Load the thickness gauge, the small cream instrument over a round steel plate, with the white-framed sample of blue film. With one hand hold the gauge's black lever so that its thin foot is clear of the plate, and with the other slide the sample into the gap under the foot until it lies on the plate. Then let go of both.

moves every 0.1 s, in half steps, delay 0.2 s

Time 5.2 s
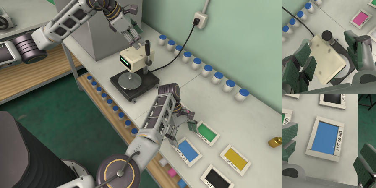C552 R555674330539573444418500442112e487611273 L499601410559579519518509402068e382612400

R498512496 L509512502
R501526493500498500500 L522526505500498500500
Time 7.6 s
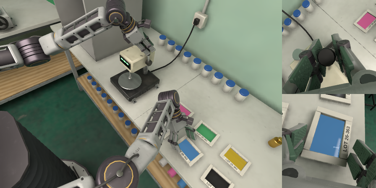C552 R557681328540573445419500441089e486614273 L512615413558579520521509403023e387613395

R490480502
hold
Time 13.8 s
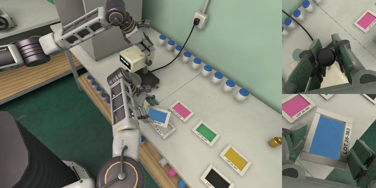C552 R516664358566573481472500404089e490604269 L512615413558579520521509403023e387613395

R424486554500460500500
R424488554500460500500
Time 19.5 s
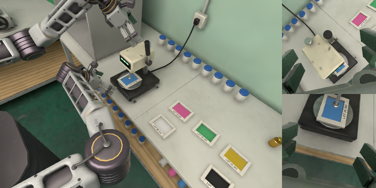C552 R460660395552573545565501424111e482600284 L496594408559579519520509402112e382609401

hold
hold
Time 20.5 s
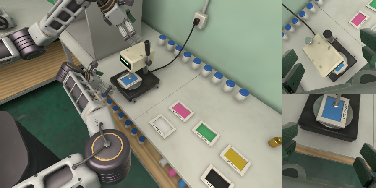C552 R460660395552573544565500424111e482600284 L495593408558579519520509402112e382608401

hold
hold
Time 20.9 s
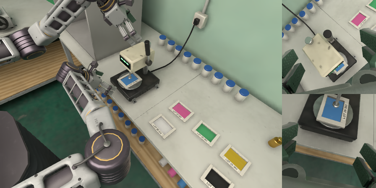C552 R460660395552573544565500424111e482600284 L495593408558579519520509402112e382608401

done
